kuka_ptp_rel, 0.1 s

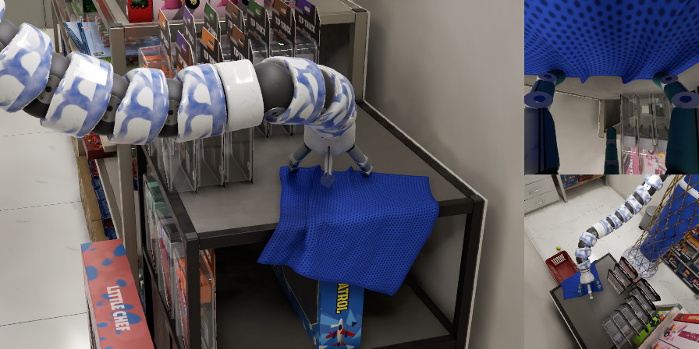R joints -10 13 6 14 56 -25 -131, 866 58 887, 29 71 -64, -69 62 37, 129, tips 0 -78 147, 61 36 148, -59 34 149. Torso joints 726. Camera 344 -1243 1472, 26 87 -41, 96 -29 1

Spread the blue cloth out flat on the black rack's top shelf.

PTP_REL {A1 -0.22, A2 0.52, A3 -0.56, A4 -0.72, A5 -0.28, A6 -0.01, A7 -1.58}
GRIP(123.2)
SET_thumb({thumb_x 0.0, thumb_y -1.4, thumb_z -0.5})
SET_index({index_x 2.7, index_y 2.1, index_z -0.8})
SET_middle({middle_x -3.0, middle_y 1.5, middle_z -0.2})
